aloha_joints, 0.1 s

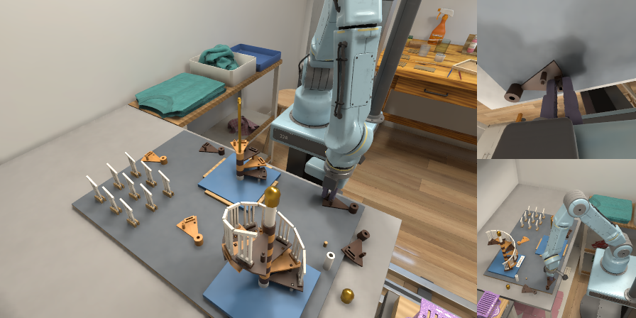R joints -23 36 9 129 -23 19 49, 396 199 29, 0 0 -100, -9 -100 0, 9. Torso joints 503. Base. Camera 939 286 566, -63 -45 -64, -57 82 -1
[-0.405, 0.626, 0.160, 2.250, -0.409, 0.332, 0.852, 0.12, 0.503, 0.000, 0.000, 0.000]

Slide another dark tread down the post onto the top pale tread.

[-0.386, 0.596, 0.178, 2.254, -0.408, 0.365, 0.830, 0.00, 0.503, 0.000, 0.000, 0.000]
